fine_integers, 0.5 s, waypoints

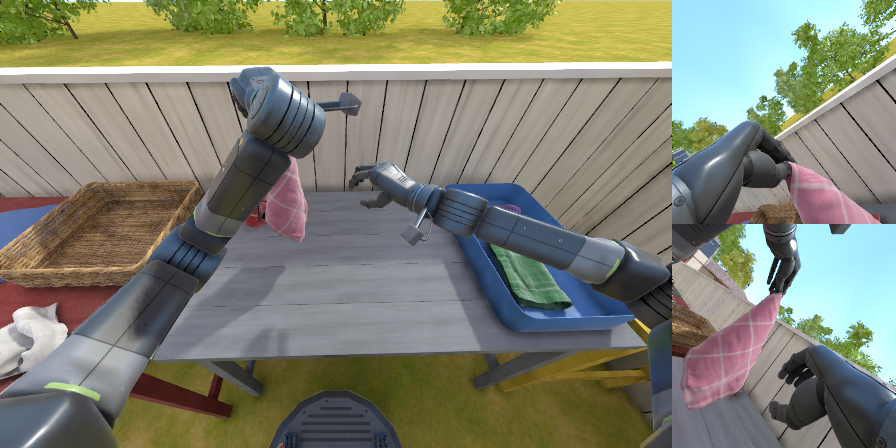R 527 -60 1051, 50 50 -71, 50 50 71, 34, tips 15 22 124, 21 71 126, 4 71 125, -13 72 122, -28 74 109. L 565 131 1217, 64 31 -71, -64 -30 -71, 0, tips 17 -44 124, 22 -52 126, 6 -46 125, -12 -47 122, -27 -49 110. Base. Head 0 43. Camera 96 -4 1383, 70 0 -71, 0 -100 0
52686,-6029,105090,10128,24573,10207,3385,1525,2234,12427,2090,7123,12555,415,7117,12501,-1257,7190,12179,-2754,7406,10909,56470,13059,121725,-20463,13002,-5299,0,1661,-4418,12404,2202,-5203,12619,581,-4631,12513,-1249,-4722,12186,-2722,-4919,10955,0,0,0,-5,7496

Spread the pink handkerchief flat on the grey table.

52681,-5641,105135,10284,24491,10126,3411,1501,2162,12450,2087,7117,12557,413,7111,12505,-1254,7195,12176,-2746,7412,10906,56489,13521,121660,-20500,12975,-5297,0,2010,-7788,10502,1857,-2879,11578,486,-3678,11964,-1249,-4717,12187,-2715,-4916,10955,0,0,0,-2,7496
